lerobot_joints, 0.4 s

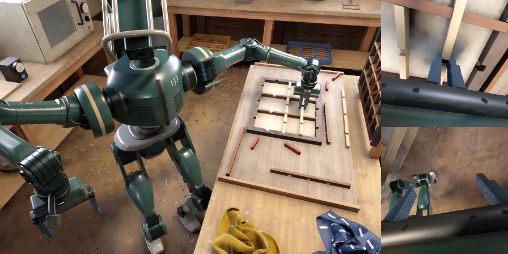R joints -8 118 17 110 -61 87 -155, 370 -388 1071, 0 0 -100, 0 -100 0, 110. L joints 111 112 -117 76 -94 81 96, 199 700 837, 1 -2 -100, 77 64 0, 11. Torso joints 363. Base. Camera 871 -310 1715, -65 37 -67, 53 85 -5
{"right_j1.pos": -8.4, "right_j2.pos": 118.3, "right_j3.pos": 16.7, "right_j4.pos": 109.7, "right_j5.pos": -61.4, "right_j6.pos": 86.9, "right_j7.pos": -154.8, "right_grip.pos": 100, "left_j1.pos": 110.8, "left_j2.pos": 111.9, "left_j3.pos": -117.0, "left_j4.pos": 76.0, "left_j5.pos": -94.2, "left_j6.pos": 80.9, "left_j7.pos": 95.8, "left_grip.pos": 10, "t1.pos": 363.0, "forward.pos": 0.0, "left.pos": 0.0, "turn_left.pos": 0.0}

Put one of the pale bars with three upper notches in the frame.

{"right_j1.pos": -8.5, "right_j2.pos": 118.4, "right_j3.pos": 16.7, "right_j4.pos": 109.7, "right_j5.pos": -61.3, "right_j6.pos": 86.8, "right_j7.pos": -154.7, "right_grip.pos": 100, "left_j1.pos": 110.4, "left_j2.pos": 111.2, "left_j3.pos": -118.9, "left_j4.pos": 76.1, "left_j5.pos": -94.4, "left_j6.pos": 78.9, "left_j7.pos": 96.8, "left_grip.pos": 0, "t1.pos": 363.0, "forward.pos": -0.1, "left.pos": 0.1, "turn_left.pos": 0.0}
